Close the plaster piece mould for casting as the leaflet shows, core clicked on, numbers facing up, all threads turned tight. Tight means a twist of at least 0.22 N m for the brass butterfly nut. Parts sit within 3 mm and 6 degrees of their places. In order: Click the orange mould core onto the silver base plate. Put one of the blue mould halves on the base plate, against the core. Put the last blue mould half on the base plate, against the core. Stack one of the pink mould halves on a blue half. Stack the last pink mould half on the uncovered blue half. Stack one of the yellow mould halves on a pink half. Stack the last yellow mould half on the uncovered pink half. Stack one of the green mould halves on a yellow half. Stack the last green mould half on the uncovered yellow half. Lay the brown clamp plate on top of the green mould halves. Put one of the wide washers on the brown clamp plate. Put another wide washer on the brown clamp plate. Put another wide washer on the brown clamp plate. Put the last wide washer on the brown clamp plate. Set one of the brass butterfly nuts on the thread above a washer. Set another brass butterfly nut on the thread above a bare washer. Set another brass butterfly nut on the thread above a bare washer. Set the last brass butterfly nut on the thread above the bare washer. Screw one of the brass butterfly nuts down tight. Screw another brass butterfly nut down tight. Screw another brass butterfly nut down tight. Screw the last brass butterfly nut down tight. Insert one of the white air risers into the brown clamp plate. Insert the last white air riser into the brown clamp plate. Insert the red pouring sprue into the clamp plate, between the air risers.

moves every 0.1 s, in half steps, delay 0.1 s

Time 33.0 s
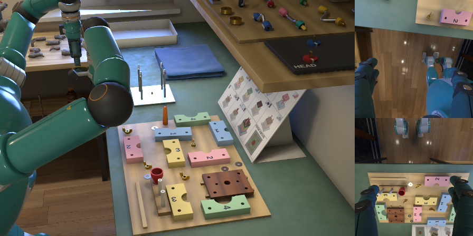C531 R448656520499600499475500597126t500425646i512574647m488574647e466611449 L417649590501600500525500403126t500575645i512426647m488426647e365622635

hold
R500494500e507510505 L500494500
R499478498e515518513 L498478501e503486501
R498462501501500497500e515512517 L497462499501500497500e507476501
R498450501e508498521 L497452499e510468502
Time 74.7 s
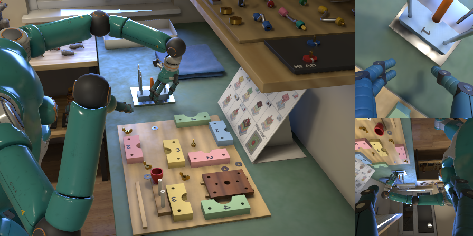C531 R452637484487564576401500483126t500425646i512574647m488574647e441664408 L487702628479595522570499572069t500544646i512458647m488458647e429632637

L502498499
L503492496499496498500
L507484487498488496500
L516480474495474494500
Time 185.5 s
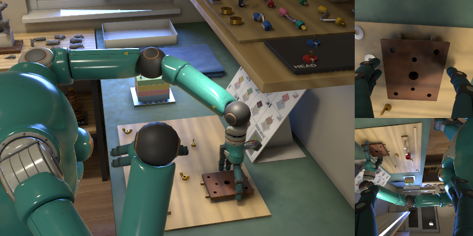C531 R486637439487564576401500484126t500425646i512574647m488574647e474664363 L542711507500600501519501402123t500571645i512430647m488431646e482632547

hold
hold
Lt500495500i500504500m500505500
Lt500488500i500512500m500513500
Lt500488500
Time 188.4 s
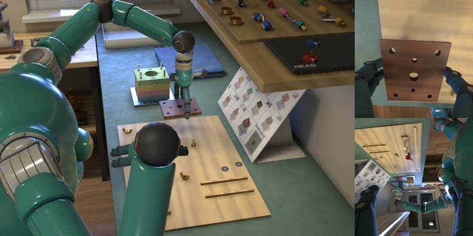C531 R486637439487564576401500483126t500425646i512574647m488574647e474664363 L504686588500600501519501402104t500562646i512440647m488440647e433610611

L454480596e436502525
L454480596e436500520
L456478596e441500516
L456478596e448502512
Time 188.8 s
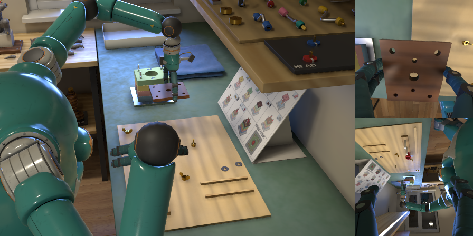C531 R486637439487564576401500484126t500425646i512574647m488574647e474664363 L494681609500600501519501402104t500562646i512440647m488440647e419610616

L456478596e453504510
L454478596e459502507
L456478596
L456480596
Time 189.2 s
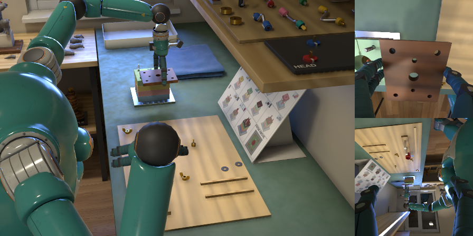C531 R486637439487564576401500484126t500425646i512574647m488574647e474664363 L484676631500600501519501402104t500562646i512440647m488440647e409611617

L457484593
L460488587
L468500570
L477512552
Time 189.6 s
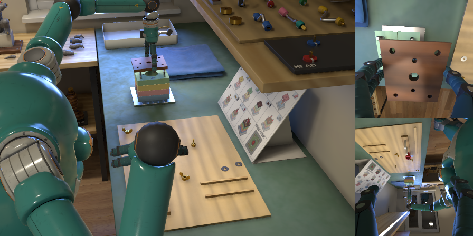C531 R486637439487564576401500484126t500425646i512574647m488574647e474664363 L475674650500600500519501402104t500562646i512440647m488440647e407612618

L487516529
L495516512
L497510504
hold
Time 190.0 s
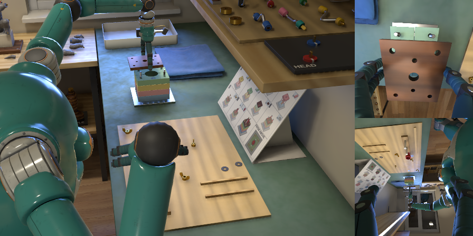C531 R486637439487564576401500484126t500425646i512574647m488574647e474664363 L472677656500600501519501402104t500562646i512440647m488440647e407613618

hold
L514500502504502503500
L527502505506502504500
L531502505506500504500
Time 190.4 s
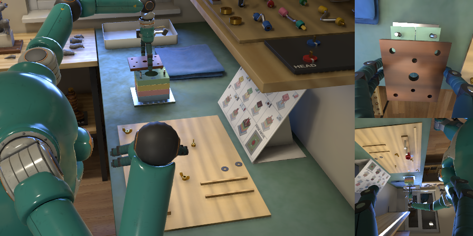C531 R486637439487564576401500484126t500425646i512574647m488574647e474664363 L474677656499600503518503402104t500562646i512440647m488440647e411613618

L526502503506500504500
L514506502
L504512503
L500518500e506498499
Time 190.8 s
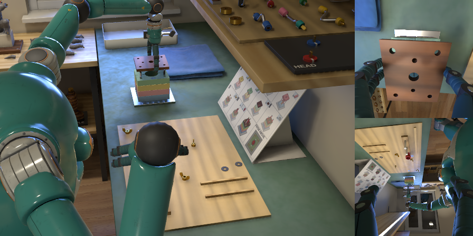C531 R486637439487564576401500483126t500425646i512574647m488574647e474664363 L478679657497600506518506402104t500562646i512440647m488440647e415614618

L499520498
L501522497
L499524498
L500522500
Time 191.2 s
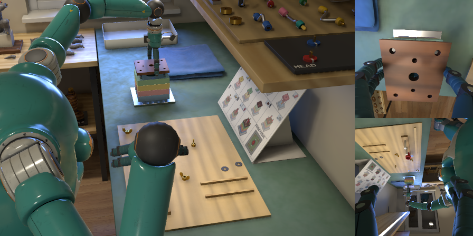C531 R486637439487564576401500483126t500425646i512574647m488574647e475664363 L478683657497600506518507402104t500561646i512440647m488440647e415614617

L500516500498500501500
L500512500496500500500
L501510502493500499500
L499508503493500499500
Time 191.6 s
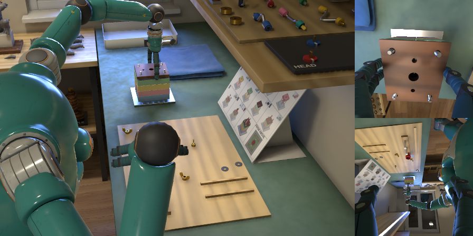C531 R486637439487564576401500484126t500425646i512574647m488574647e474664363 L478687657496600504518504402105t500561646i512439647m488440647e417616618

L499504503
hold
L500500500499500498500
hold
